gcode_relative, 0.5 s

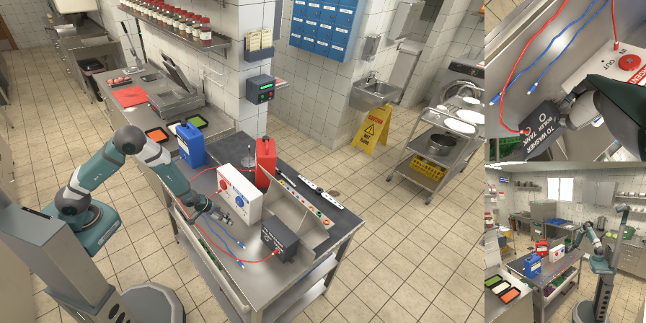R 349 -499 152, -7 -91 -42, 75 23 -62, 10, tips 15 29 124, 16 64 125, 7 44 75. Base. Camera -339 -803 1138, 72 26 -64, 34 -94 1

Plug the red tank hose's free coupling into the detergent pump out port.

G91 G1 X31.9 Y83.9 Z0.6 A12.1 B-13.7 C-12.2 S10.4
